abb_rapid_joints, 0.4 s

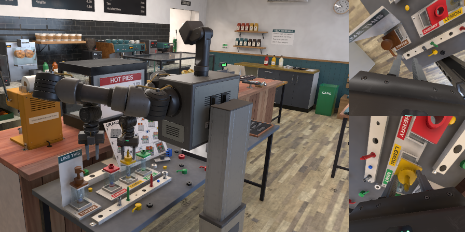R joints 90 -13 -123 79 -58 6 -127, 475 49 159, 0 0 -100, 76 65 0, 49. L joints 106 49 -119 130 -71 -3 -51, 403 322 273, 0 1 -100, -63 -78 -1, 28. Torso joints 912. Base. Camera -675 1013 856, 62 -73 -29, -75 -66 3
T_ROB_R: MoveAbsJ [90.3,-12.8,-122.6,78.7,-57.7,6.5,-127.0], vmax, fine, tool0;
T_ROB_R: g_MoveTo 49.2;
T_ROB_L: MoveAbsJ [106.1,49.2,-119.0,129.9,-70.9,-2.6,-51.1], vmax, fine, tool0;
T_ROB_L: g_MoveTo 28.5;
Set_torso [912.5];
Set_base [0.0,0.0,0.0];

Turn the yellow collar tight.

T_ROB_R: MoveAbsJ [90.5,-12.9,-122.9,78.8,-57.5,6.6,-128.6], vmax, fine, tool0;
T_ROB_R: g_MoveTo 36.2;
